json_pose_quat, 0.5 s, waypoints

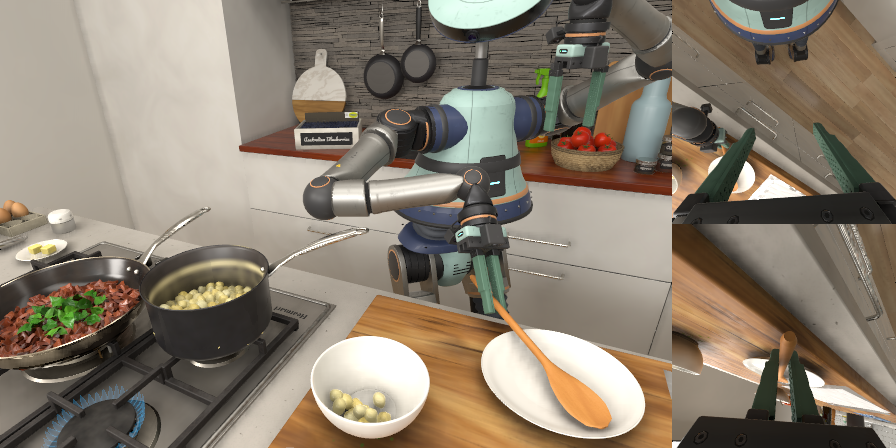R 504 -249 68, 68 -18 -71, 7 98 -18, 12. L 348 -3 325, 0 0 -100, 0 100 0, 80. Camera 998 -657 501, -88 25 -41, 29 96 -5
{"right": {"position": [0.504, -0.249, 0.068], "rotation": [0.367, -0.001, 0.925, -0.096], "gripper": 0.012}, "left": {"position": [0.348, -0.003, 0.325], "rotation": [0.000, 0.000, -1.000, 0.000], "gripper": 0.080}}

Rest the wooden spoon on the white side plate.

{"right": {"position": [0.504, -0.249, 0.063], "rotation": [0.371, -0.001, 0.924, -0.096], "gripper": 0.000}}
